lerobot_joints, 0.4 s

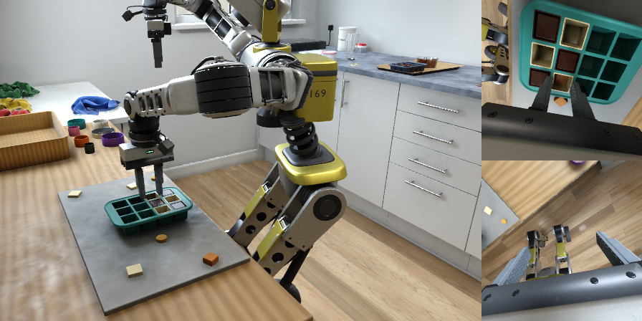R joints 140 48 -108 110 -53 98 -121, 353 -196 297, 0 0 -100, 0 -100 0, 110. L joints 108 56 -117 119 -87 75 -7, 378 225 58, 0 0 -100, 93 37 0, 30. Torso joints 340. Base. Camera 298 1092 480, -14 -91 -38, -99 16 -1
{"right_j1.pos": 139.9, "right_j2.pos": 47.9, "right_j3.pos": -108.5, "right_j4.pos": 109.5, "right_j5.pos": -53.0, "right_j6.pos": 98.2, "right_j7.pos": -121.1, "right_grip.pos": 100, "left_j1.pos": 108.1, "left_j2.pos": 55.5, "left_j3.pos": -117.1, "left_j4.pos": 119.5, "left_j5.pos": -86.8, "left_j6.pos": 75.0, "left_j7.pos": -7.3, "left_grip.pos": 28, "t1.pos": 339.6, "forward.pos": 0.0, "left.pos": 0.0, "turn_left.pos": 0.0}

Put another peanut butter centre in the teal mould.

{"right_j1.pos": 139.9, "right_j2.pos": 47.9, "right_j3.pos": -108.5, "right_j4.pos": 109.5, "right_j5.pos": -53.0, "right_j6.pos": 98.2, "right_j7.pos": -121.2, "right_grip.pos": 100, "left_j1.pos": 108.8, "left_j2.pos": 53.0, "left_j3.pos": -114.6, "left_j4.pos": 117.9, "left_j5.pos": -84.3, "left_j6.pos": 77.0, "left_j7.pos": -18.2, "left_grip.pos": 25, "t1.pos": 339.6, "forward.pos": 0.0, "left.pos": 0.0, "turn_left.pos": 0.0}
